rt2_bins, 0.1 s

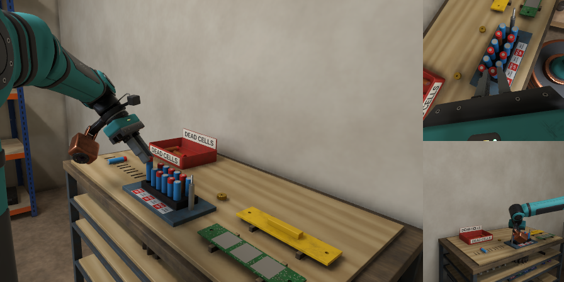R 568 0 114, -4 -65 -76, -100 6 1, 17. Base. Camera -169 -297 377, 95 16 -26, 18 -98 5

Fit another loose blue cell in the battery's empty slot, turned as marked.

0 128 128 127 128 128 128 240 128 128 128
